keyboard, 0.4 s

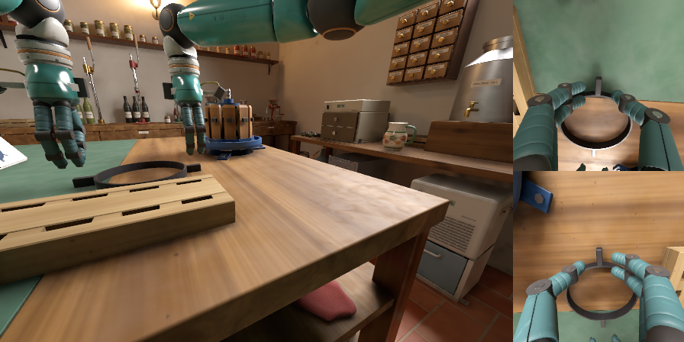R -149 74 439, 1 100 1, 46 0 -89, 37, tips 0 -28 145, 12 26 147, -12 26 146. L -336 75 341, 0 100 -1, -47 1 88, 37, tips 0 27 146, 12 -26 147, -12 -27 146. Base. Head -27 17. Camera 137, 0 30 96, 100 0 0

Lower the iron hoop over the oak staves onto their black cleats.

R> f10 s3 j1 x9 thumb 0 5 0 index 0 -5 0 middle 0 -4 0 L> d1 f9 s1 i1 e1 x10 thumb 0 -5 0 index 0 5 0 middle 0 5 0
